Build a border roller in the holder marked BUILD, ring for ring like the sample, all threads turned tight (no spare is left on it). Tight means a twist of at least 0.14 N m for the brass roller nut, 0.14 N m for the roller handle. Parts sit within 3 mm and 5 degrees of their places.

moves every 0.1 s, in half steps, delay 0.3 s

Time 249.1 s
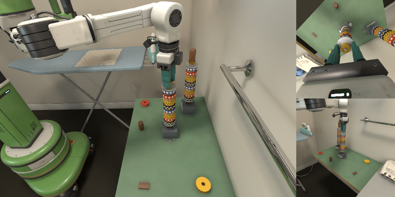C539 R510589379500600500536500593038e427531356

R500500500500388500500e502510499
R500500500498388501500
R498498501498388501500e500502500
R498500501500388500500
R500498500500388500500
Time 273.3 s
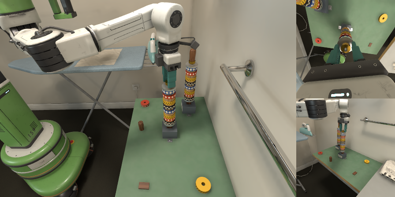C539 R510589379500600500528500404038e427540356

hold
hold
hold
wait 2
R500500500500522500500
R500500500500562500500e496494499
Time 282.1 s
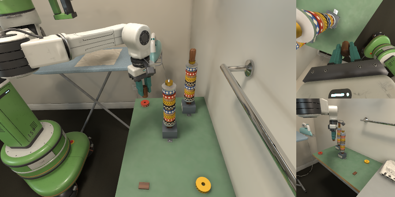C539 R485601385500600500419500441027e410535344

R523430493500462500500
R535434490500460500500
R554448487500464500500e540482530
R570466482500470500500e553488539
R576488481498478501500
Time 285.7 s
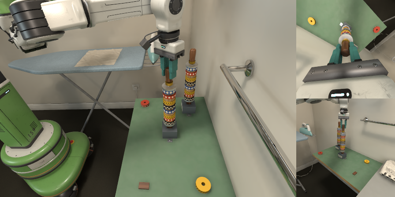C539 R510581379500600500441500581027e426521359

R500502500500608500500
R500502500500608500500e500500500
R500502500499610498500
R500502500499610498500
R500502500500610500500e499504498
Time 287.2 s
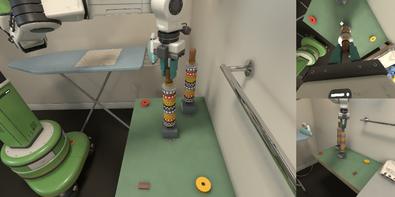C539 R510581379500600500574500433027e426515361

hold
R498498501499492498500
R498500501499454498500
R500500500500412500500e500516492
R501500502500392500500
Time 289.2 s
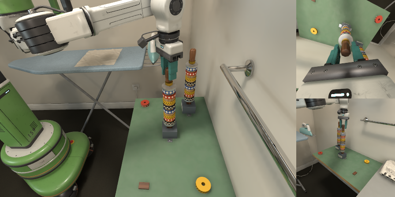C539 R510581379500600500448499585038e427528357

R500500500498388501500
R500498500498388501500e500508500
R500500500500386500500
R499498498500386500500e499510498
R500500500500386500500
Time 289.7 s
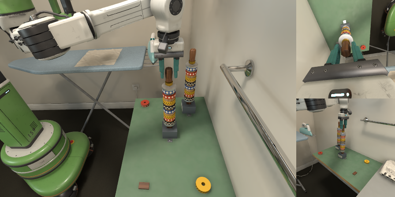C539 R510581379500600500400500499038e427531357

R498500501500386500500e502506499
R498500501500388500500
R500498500500388500500e500504500
R500500500500386500500
R500498500500394500500e500504500
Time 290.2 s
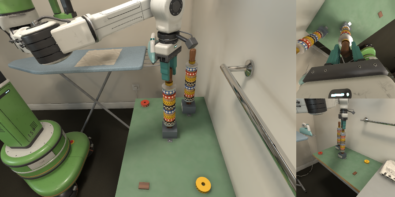C539 R510581379500600500451500413038e427534357

R500500500500432500500
R500500500
R500500500500496500500
hold
hold
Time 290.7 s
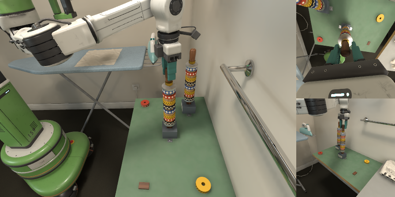C539 R510581379500600500529500404038e428535357

R498498501500500500462
hold
hold
R500500500
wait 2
R500500500500526500500
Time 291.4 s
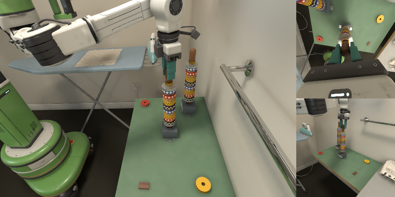C539 R510581379500600500530500405028e428536356

R500500500500570500500e502496501
R500500500500600500500
R500500500500610500500e498490501
R500500500500614500500
R500500500500614500500e496490499
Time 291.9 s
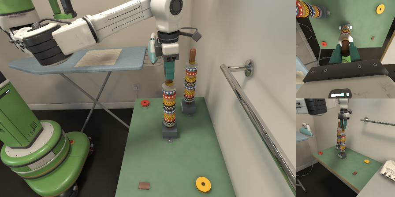C539 R510581379500600500498500400027e428535357

R500500500500614500500
R500500500500614500500e498490501
R500500500500614500500
R500500500500612500500e498490501
R500500500500612500500
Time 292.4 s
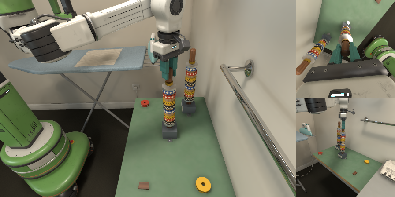C539 R510581379500600500413500451027e427533357

R500500500499614498500e496486499
R500500500500614500500
R500500500500614500500e496486501
R500500500500614500500
R498500501500612500500e496482501
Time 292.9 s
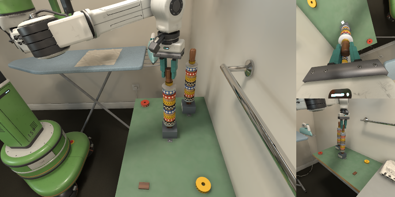C539 R510581379500600500413500549027e427530357

R500500500500612500500
R500500500500614500500
R500500500500614500500e501486504
R500500500500614500500
R500500500500614500500e497480505
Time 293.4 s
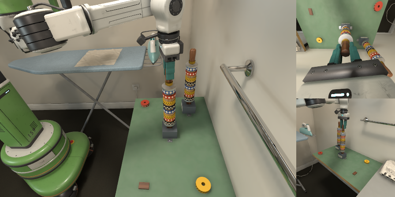C539 R510581379500600500487500599027e427527357

R500500500500614500500
R498500501500612500500e499482504
R500500500500612500500
R500500500500614500500e500478508
R500500500500614500500
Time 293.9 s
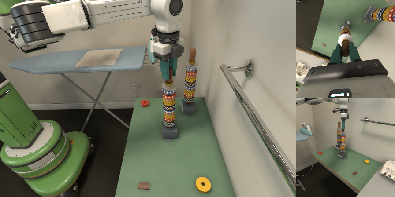C539 R510581379500600500585500553027e426523359

R498500501500612500500e501474510
R500500500500612500500
R501500502500590500511
R500500500500546500500
hold
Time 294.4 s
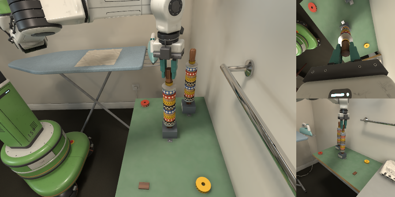C539 R510581379500600500589500455027e426517360

hold
hold
hold
R500500500500476500500
R500500500500432500500e501510496
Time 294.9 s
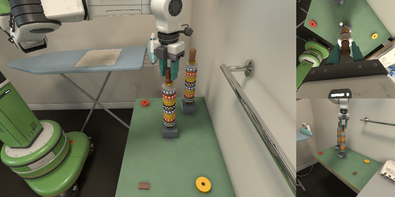C539 R510582379500600500571500430038e426515361

R500500500500398500500
R498500501500388500500e500520492
R498500501500386500500
R500498500500386500500e502520493
R500498500500388500500
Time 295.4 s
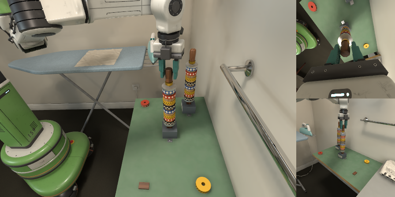C539 R510582379500600500597500476038e426517360

R500498500500388500500e501516496
R498502501500386500500
R500500500500386500500e503516497
R500500500500386500500
R500498500500388500500e501514498
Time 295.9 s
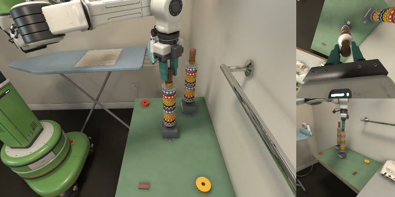C539 R510581379500600500571500571038e426523358

R500500500500388500500
R500498500500386500500e499510498
R500498500500386500500
R498500501500386500500
R500502500500386500500e499512498
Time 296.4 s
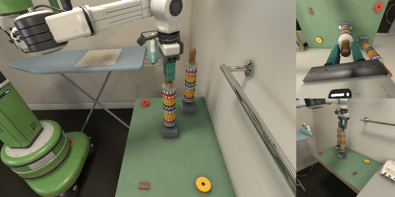C539 R510582379500600500475500597038e427527357

R500500500499388498500
R500498500499388498500
R500500500500386500500e502510499
R500498500498386501500
R500498500498386501500e502506501
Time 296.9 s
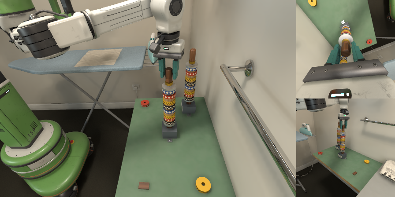C539 R510582379500600500404500528038e427531357

R498500501500388500500
R498500501500388500500e499508498
R500500500500386500500
R500500500500386500500e498506499
R500500500500386500500
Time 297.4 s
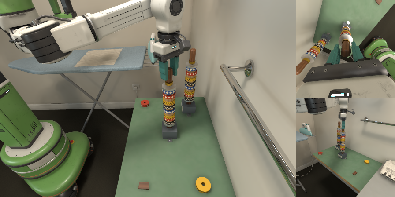C539 R510581379500600500427500432038e428534357

R500498500500386500500e500504500
R500498500500412500500
R500498500500456500500
hold
R500500500
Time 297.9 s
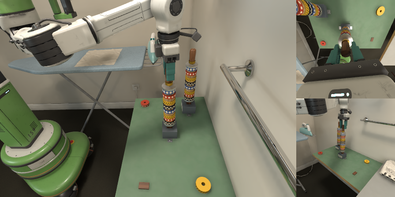C539 R510582379500600500520500402038e428536357

hold
R498500501500500500462
hold
hold
hold
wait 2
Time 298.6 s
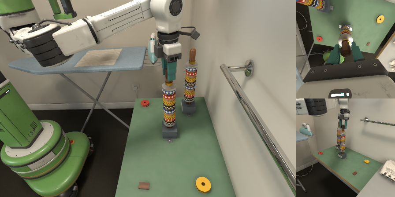C539 R510582379500600500531500405038e428536356

R500500500500508500500
R500500500500546500500
R500500500500588500500e496492499
R500500500500608500500
R500500500500612500500e498492501
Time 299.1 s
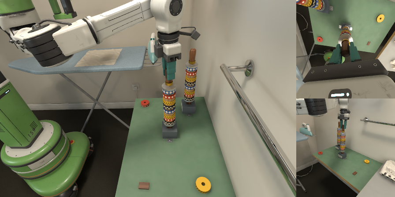C539 R510582379500600500525500403027e428536356

R500500500500614500500
R500500500500614500500e498490501
R500500500500614500500
R500500500500614500500e498488501
R500500500500614500500
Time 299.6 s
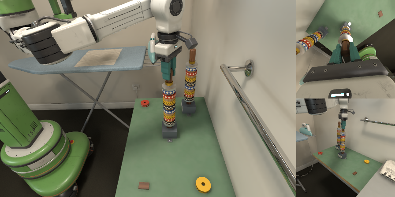C539 R510582379500600500433500426027e428534357

R500500500500612500500e498490501
R500500500500612500500
R500500500500614500500e501488502
R500500500500614500500
R498500501500614500500e498488501
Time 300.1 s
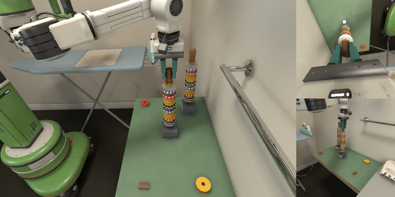C539 R510582379500600500402500519027e427532357

R498500501500614500500
R500500500500614500500e494482502
R500500500500612500500
R500500500500612500500
R500500500500614500500e497484503
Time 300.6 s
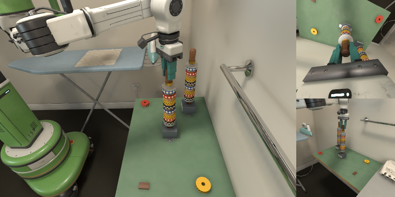C539 R510582379500600500467500594027e427529357

R500500500500614500500
R500500500500614500500e497480505
R500500500500614500500
R500500500500614500500e497480505
R500500500500612500500
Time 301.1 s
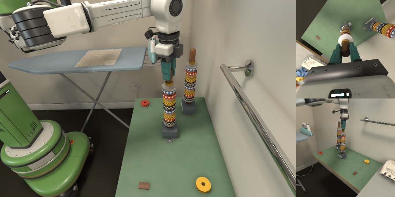C539 R510582379500600500556500583027e426525358

R500500500500612500500e498478507
R500500500500614500500
R498500501500614500500
R498500501500606500511e498478509
R500500500500568500500
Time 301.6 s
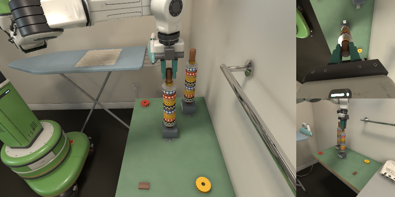C539 R510582379500600500599500484027e426520360

hold
R500500500500504500500
R498498501500492500500
R498498501500454500500
R500500500500412500500e500518492
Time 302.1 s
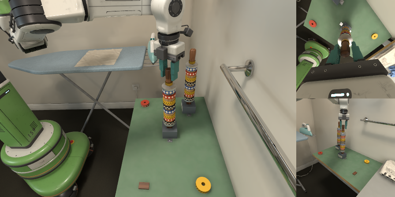C539 R510582379500600500572500430038e426516361

R500500500500390500500
R500498500500386500500e502520493
R500500500500388500500
R500500500500388500500e500518494
R500500500500386500500
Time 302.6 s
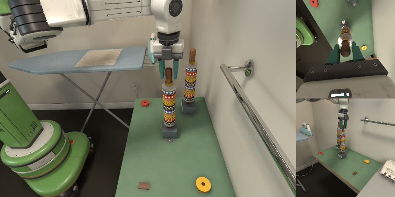C539 R510582379500600500599500486038e426519360

R500498500500386500500e501516496
R500500500500386500500
R498500501500388500500e499514496
R500500500500388500500
R500498500500386500500e501514498
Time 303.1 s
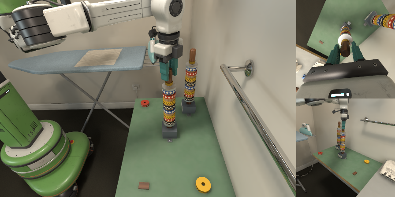C539 R510582379500600500562500578038e426524358

R500500500500386500500
R500498500500386500500e499512498
R498500501500388500500
R500498500500388500500e502510499
R500500500500386500500
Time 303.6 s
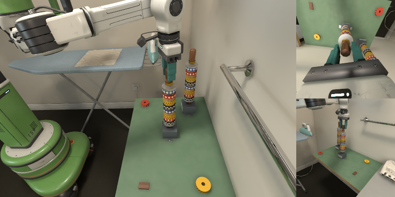C539 R510582379500600500465500594038e427528357

R500500500500386500500e502510499
R498500501500386500500
R500498500499386498500e499508498
R500500500499388498500
R500500500500388500500e498506499
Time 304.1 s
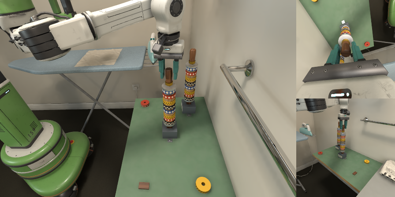C539 R510582379500600500402500518038e427532357

R500500500500386500500
R500498500500386500500
R498500501500386500500e504506501
R500500500500388500500
R500498500500388500500e502504501
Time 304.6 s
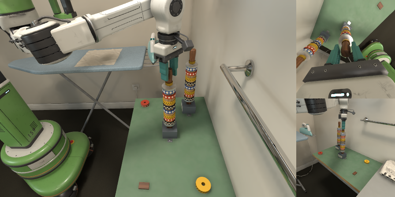C539 R510582379500600500435500424038e427534356

R500498500500394500500
R498498501500432500500
R498500501500474500500
R500500500
hold
